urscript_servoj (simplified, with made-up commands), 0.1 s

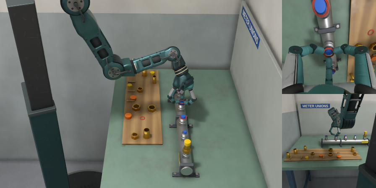R joints 9 16 89 -31 -79 -129, 498 -121 927, 0 0 -100, -48 88 0, 26, tips 0 -22 136, 18 11 136, -18 10 136. Torso joints 811. Base. Camera -158 -1288 1960, 29 75 -60, 93 -36 0
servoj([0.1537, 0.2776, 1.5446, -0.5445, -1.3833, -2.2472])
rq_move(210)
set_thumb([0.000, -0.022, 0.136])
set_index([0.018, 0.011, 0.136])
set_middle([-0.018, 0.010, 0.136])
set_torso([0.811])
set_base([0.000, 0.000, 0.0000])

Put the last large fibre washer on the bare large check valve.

servoj([0.1537, 0.2755, 1.5288, -0.5467, -1.3669, -2.2370])
rq_move(236)
set_thumb([0.000, -0.020, 0.135])
set_index([0.013, 0.008, 0.134])
set_middle([-0.014, 0.007, 0.134])
set_base([0.000, 0.000, -0.0001])
